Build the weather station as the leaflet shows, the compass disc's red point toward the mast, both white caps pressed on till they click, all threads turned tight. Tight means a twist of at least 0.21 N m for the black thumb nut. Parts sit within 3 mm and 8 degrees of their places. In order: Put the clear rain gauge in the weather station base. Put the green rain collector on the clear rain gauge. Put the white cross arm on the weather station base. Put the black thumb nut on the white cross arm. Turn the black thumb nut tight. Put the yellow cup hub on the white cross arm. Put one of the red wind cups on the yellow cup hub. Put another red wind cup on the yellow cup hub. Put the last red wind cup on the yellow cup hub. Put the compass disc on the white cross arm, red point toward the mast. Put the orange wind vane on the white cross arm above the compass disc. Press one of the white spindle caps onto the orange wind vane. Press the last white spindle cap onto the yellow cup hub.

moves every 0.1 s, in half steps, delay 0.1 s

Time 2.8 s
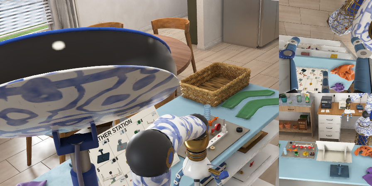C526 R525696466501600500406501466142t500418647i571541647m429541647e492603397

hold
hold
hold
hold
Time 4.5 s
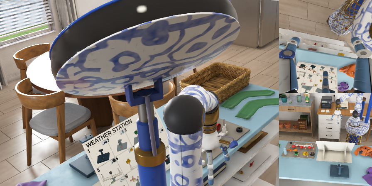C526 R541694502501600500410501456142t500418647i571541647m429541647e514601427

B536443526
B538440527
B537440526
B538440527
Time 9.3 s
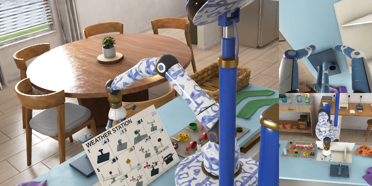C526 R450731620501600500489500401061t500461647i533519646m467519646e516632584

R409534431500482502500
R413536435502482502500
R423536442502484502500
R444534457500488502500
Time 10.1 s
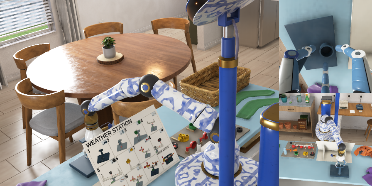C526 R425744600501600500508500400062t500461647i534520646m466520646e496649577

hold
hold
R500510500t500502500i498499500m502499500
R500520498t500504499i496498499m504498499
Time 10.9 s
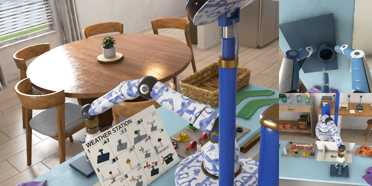C526 R424749599500600500508500400055t500465646i531518646m469518646e495651578

R502512498
Rt500499500
hold
hold
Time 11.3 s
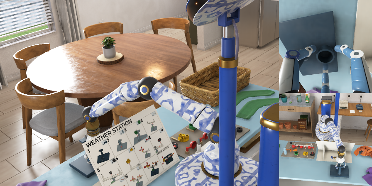C526 R425752599499600499507499400058t500463647i532518647m468518647e495652578

Rt500504500i497498500m503498500
Rt500506500i495497500m505497500
hold
Rt500506500i495497500m505497500
Rt500506500i495497500m505497500
Rt500506500i495497500m501500500
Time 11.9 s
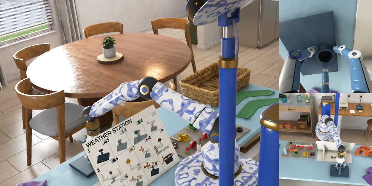C526 R425751599499600499507499400047t500469647i527516647m473516647e495652578

R500500500t500506498i493496497m507496497
Rt500514493i482490491m519489491
Rt500521490i474485485m527484485
Rt500518492i477487488m523486488
Rt500520492i475485487m525485487
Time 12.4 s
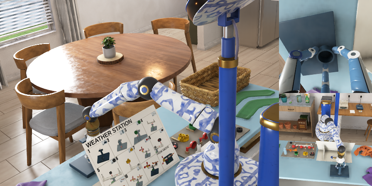C526 R425752599499600499507499400042t500471646i525515646m475515646e495652578

R504498498t500522490i473484485m528484485
R508498496t500523490i472483484m529483484
R516498493t500524489m529484484
R525498487
R535498484i475485485
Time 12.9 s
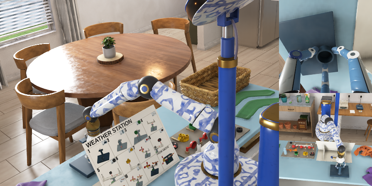C526 R425752599499600499508500400041t500471646i523513646m474513646e496651578

R541498480i477486485
R543498476
R547500474498502496500i484490490m540487482
R543500476i490494494
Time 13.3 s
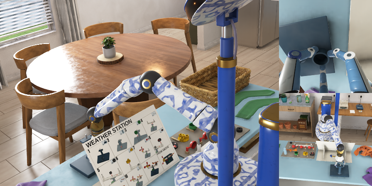C526 R430751597498600500507500400038t500470646i509505639m460510647e499645578

R529498483t500518492i496498500m527484485
R517502491t500511497i496498500m514491493
R510500495t500489507i515509513m489505508
Rt500494506i512507512m493502507
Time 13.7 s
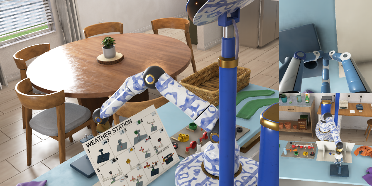C526 R437752592499600499507500400000t500488641i501500635m492506640e502640577

Rt500501504i509506510m495501505
Rt500500504i500501503m501499502
Rt500466503i496498500m504498500
Rt500456499i495497500m504498500
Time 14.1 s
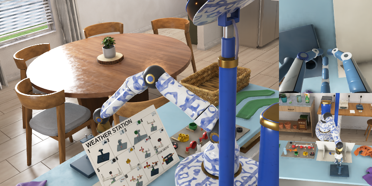C526 R438752592499600499507499400013t500485648i511506647m486508647e502640577

Rt500469497i495497500m505498500
Rt500495496i495497500m504498500
Rt500501498m505497500
Rt500503500m505497500
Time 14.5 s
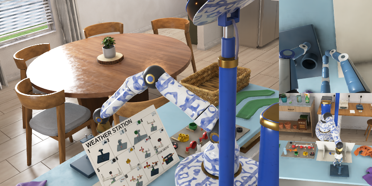C526 R438752592499600499507499400031t500447647i506503647m491506647e502640577

Rt500505500m505497500
Rt500505500
Rt500505500
Rt500505500i497500499
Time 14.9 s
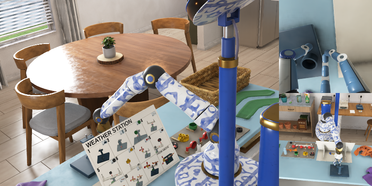C526 R438752592499600499507499400025t500453647i506502648m493503648e502640577

Rt500505500
Rt500505500m503499498
Rt500505500
Rt500505500
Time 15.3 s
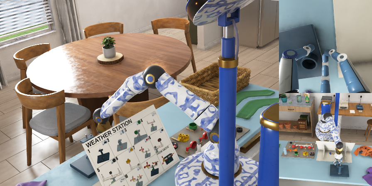C526 R438752592499600499507499400021t500459647i507502648m494503648e502640577

Rt500506500
Rt500506500
Rt500506500
Rt500506500
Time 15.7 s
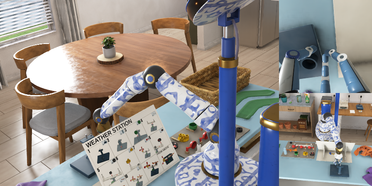C526 R438752592499600499507499400016t500465647i506502648m493503648e502640577

Rt500506500
Rt500506500
Rt500506500
Rt500506500
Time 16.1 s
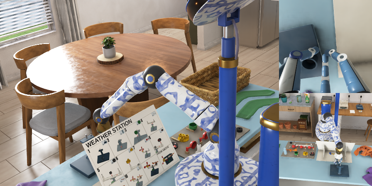C526 R438752592499600499507499400012t500473647i506502648m493503648e502640577

Rt500506500
Rt500506500
Rt500506500
Rt500506500
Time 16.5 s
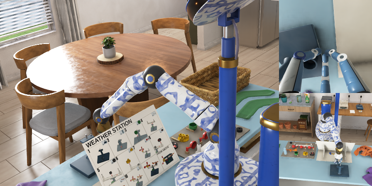C526 R438752592499600499507499400007t500480647i506502648m493503648e502640577

Rt500506500
R500494500t500501500i507506499m493505499
R500482500t500493500i512509499m488507499
R498474500500504500500t500487499i516511499m484510499
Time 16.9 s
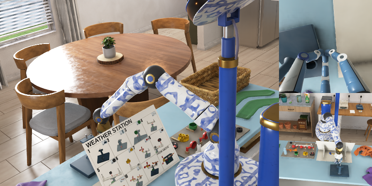C526 R438751592499600499507499400003t500487647i507502647m493504647e502640577

R490474499500512500500t500486500i516509500m485509500
R476476499500522500500
R462482498500534500500t500495500
R454488498500542500500
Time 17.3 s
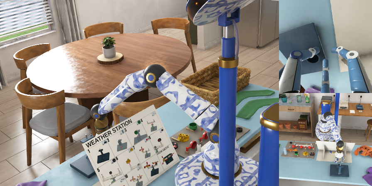C526 R435746592499600499498499400039t500472647i524513647m477514647e502638575

R452496495500546500500
R458502496500540500500
R470506498500530502500
R482506501502518502500
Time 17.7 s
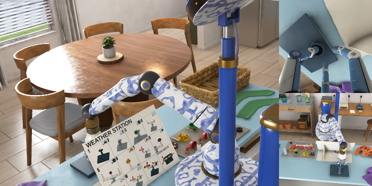C526 R425744591500600499466499406044t500470647i526515647m474515647e495645572

hold
hold
hold
hold
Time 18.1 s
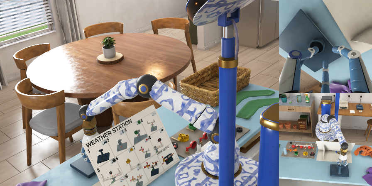C526 R423745591499600500458499409044t500470647i526515647m474515647e494646571

hold
R502514500
R504528498
R502528498
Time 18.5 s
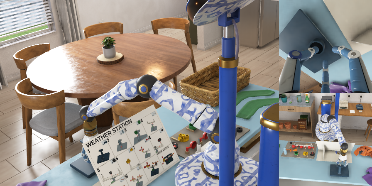C526 R423748591499600499459499409044t500470646i526515647m474515647e494647571

R502522500500500500500
R504514498
R506508498
R506502498
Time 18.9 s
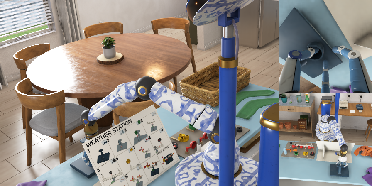C526 R424752591499600499459499409044t500470646i526515647m474515647e493649572

R508500496
R512498495
R516498493
R523500489
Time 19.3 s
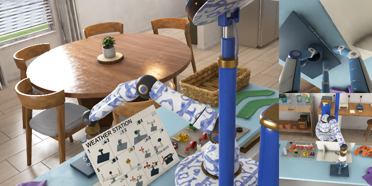C526 R425752590499600500459499409043t500472646i526515647m474515647e494647572

R531502488498502498500
R539502484t500498501
R545502480
R545502480
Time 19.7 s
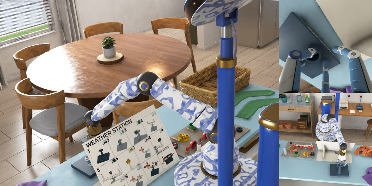C526 R428752588498600500461499408044t500470647i526515647m474515647e495644571

R541504482t500499500
R535504484
R529504485
hold
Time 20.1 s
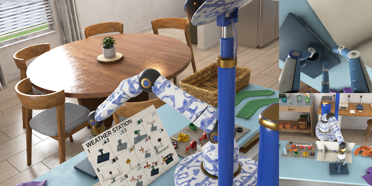C526 R432752587498600500462499408044t500469647i526515647m474515647e497640571

hold
hold
hold
R523504489t500501500
R527504485
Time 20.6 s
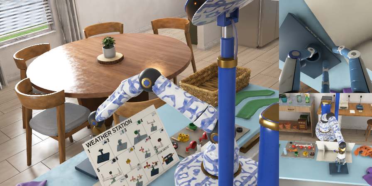C526 R433752586499600500461499408045t500469647i526515647m474515647e498640571

R529504483
R529504483
Rt500502499
hold
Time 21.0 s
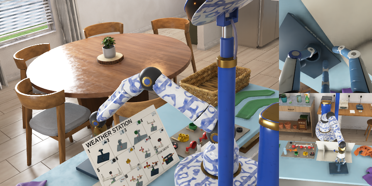C526 R434752585498600500462499408045t500468647i526515647m474515647e499638570

R510504495t500503499
R498502502
R488500505t500503500
R482498509
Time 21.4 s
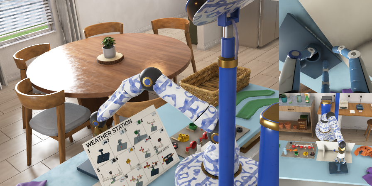C526 R435752585499600499460499408044t500470646i526515647m474515647e498639570

R486498507
Rt500499500
hold
hold
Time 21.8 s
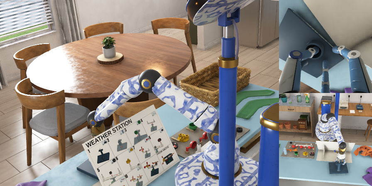C526 R432752587499600499458499409043t500471646i526515647m474515647e497641571

R500490500t500494500i504503500m495502500
R500480500t500492500i506504500m494503500
R500470500m494503500
R502460504t500497500
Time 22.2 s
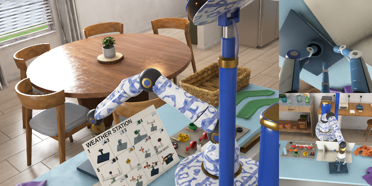C526 R432749587499600499458499409054t500465646i530517647m470517647e498640571

R517448521500506500500
R534440544500514500500
R552446569500518500500
R564458587498518500500
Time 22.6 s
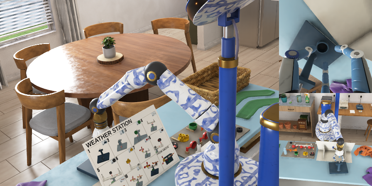C526 R436739592499600499454499411058t500463646i532518647m468518647e503634571

R571468598498518498500
R575474600500520498500
R575478600500520500500
R575480600500520500500
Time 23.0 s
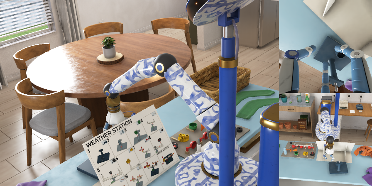C526 R453730615499600499440499420058t500463646i532518647m468518647e514629578

R575480600500518498500
R575480600500518498500
R577480596500520500500
R583482592500520500500
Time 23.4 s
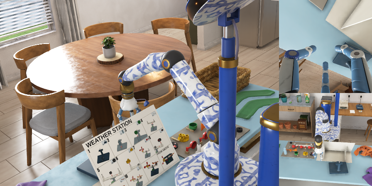C526 R469726638499600499429499430058t500463646i532518647m468518647e522629586

R588482585502520500500
R596480581502520498500
R602478571500518498500
R607478564500518500500e539500518
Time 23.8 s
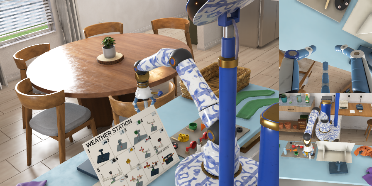C526 R489722657499600499419499441058t500463646i532518647m468518647e531630593

R609480556500520500500
R614480546500520500500
R618480540500520500500
R620480534500520498500
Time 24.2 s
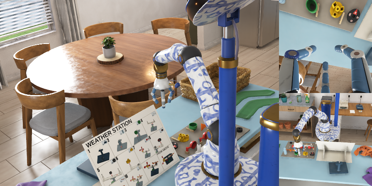C526 R514717669498600499411498454058t500463646i532518647m468518647e541629596

R620480532500520498500
R618480532500518500500
R620484532500518500500
R620492532500520498500
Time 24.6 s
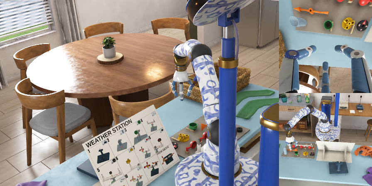C526 R537713676498600499406498466058t500463646i532518647m468518647e552629598

R618508532500520498500
R610526532500518500500
R593554525500518498500
R567576518502518498500
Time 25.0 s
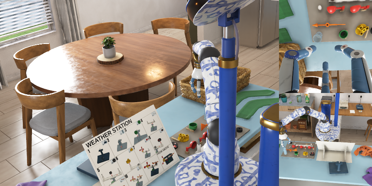C526 R566717684498600499402498482058t500463646i532518647m468518647e562635604

R536570510502514498500
R514552505502508500500
R502526502502504500500
R498508500
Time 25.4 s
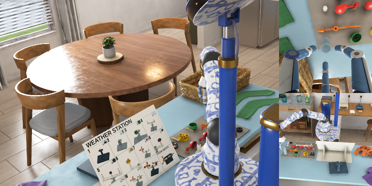C526 R573730686499600499400498490058t500463646i532518647m468518647e566642608

hold
hold
R500520496500500498500t500502500i497499500m503499500
R500538494i497498499m503498499
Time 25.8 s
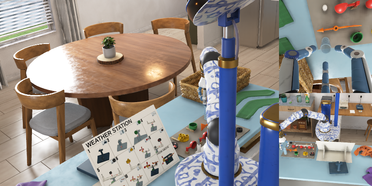C526 R572731686499600500400499491058t500463646i532518647m468518647e566642609

R500542496t500506499i492495498m509495498
R500538500t500501500i499500500m501500500
R500534500t500505499i494497499m506497499
R500530500t500500501i502501501m498501501
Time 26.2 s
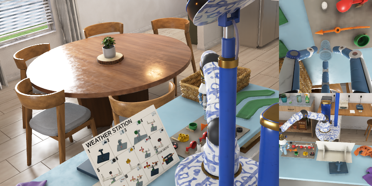C526 R572740685500600500400499491048t500467646i527516646m473516646e566645610

R500524498
R500516500
R500508500
hold
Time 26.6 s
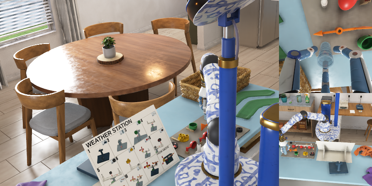C526 R572745685500600500400499491049t500467647i528516646m472516647e566647611

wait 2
Rt500504500i498499500m502499500
Rt500506500i496498500m504498500
R500500500t500506500
Rt500506500i496498500m504498500
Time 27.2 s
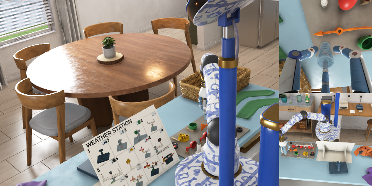C526 R572745685500600500400500491045t500470647i527516646m473515647e566647611

Rt500506500i496498500m504497500
Rt500506500i496498500m504497500
Rt500503500i496498500m504497500
Rt500503499i497498499m503498499
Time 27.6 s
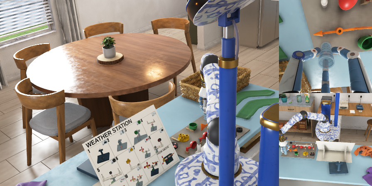C526 R572745685500600500400500491035t500477648i523514647m477513647e566647611

Rt500508496i491494496m510494496
Rt500513494i485491493m516491492
Rt500514493i484490492m517490491
hold
Rt500513494m516490492
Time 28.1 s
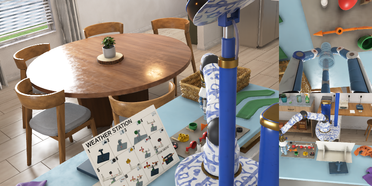C526 R572745685500600500400500491032t500478646i522513646m479513646e566647611

hold
Rt500513495
R500496500
R500486500
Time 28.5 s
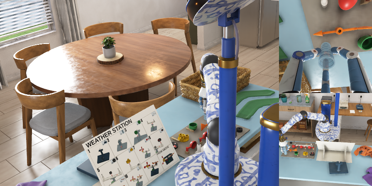C526 R572745685500600500400500491032t500478646i522513646m479513646e566647611

R496472498500498500500
R476458491500490500500t500509496i489495495m510492495
R451450481500482500500
R422458468500476500500
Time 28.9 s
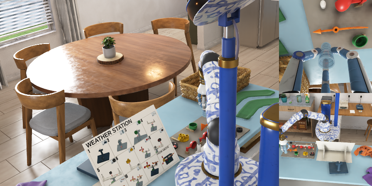C526 R569738684500600500401500486033t500478646i522513646m478513646e565644609

R402470459500474500500t500510496i488493495m512492494
R394482456498472500500i489493495
R390490456498470500500t500511496i487492495m514492494
R390494456498470500500t500512495i487492494m515491493
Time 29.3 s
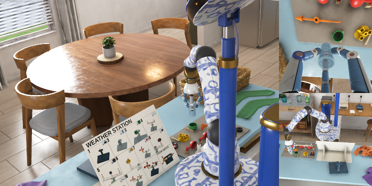C526 R547732674500600500406500466033t500478646i522513646m478512646e557633603

R392494456498472500500
R392496456498472502500t500513495i486491494e453484480
R390498454498470502500i485491493m516490492
R390498450500472500500
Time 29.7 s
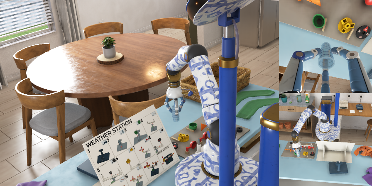C526 R523731664500600500416500445032t500478646i522513646m478512646e547629597

R395496448500472500500
R397494443498470500500
R399496441498472502500
R401498437500472502500
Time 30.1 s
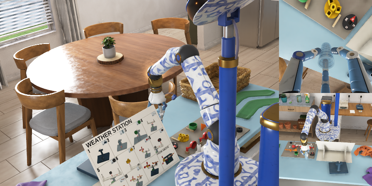C526 R500730652500600499430500428032t500478646i522513646m478512646e538627593

R403496433500470500500
R406494429500470500500
R408496427498472500500
R410498423498472500500
